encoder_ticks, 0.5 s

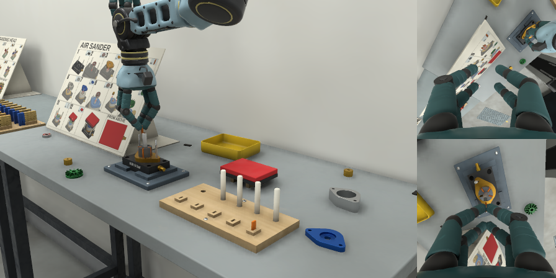R joints 60 12 -97 96 -122 81 106, 342 31 996, 0 -1 -100, -95 30 -1, 0, tips 19 -7 130, 19 6 131, -19 5 131, -19 -6 131. L joints 101 54 -100 112 -85 87 -82, 442 203 1215, 0 0 -100, -76 -65 0, 28, tips 18 22 131, 19 -22 131, -19 -22 131, -19 22 131. Torso joints 933. Base. Camera -238 -785 1258, 67 68 -29, 71 -70 -1
2725,2186,947,3141,661,2974,3253,0,19,-7,130,19,6,131,-19,5,131,-19,-6,131,3195,2665,915,3326,1084,3035,1111,28,18,22,131,19,-22,131,-19,-22,131,-19,22,131,933,0,0,2048

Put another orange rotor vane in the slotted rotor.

2718,2188,950,3126,671,2964,3241,0,19,3,126,19,-9,122,-19,-10,122,-19,10,123,3195,2665,915,3326,1084,3035,1111,28,19,22,130,19,-22,131,-19,-23,131,-19,23,131,933,0,0,2048
